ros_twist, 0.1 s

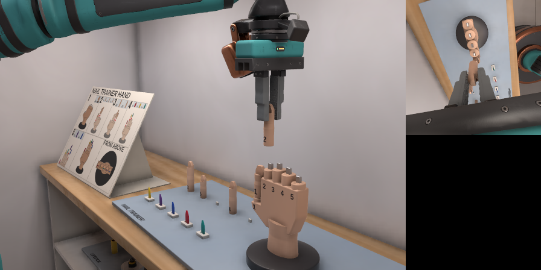R 629 -12 265, 0 1 -100, -84 -54 0, 17. Camera 524 -694 363, -1 98 -19, 100 1 -2

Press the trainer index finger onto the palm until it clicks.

twist: {linear: {x: 0.003, y: -0.015, z: -0.038}, angular: {x: 0.00, y: 0.00, z: 0.00}}
gripper: {position: 0.000}
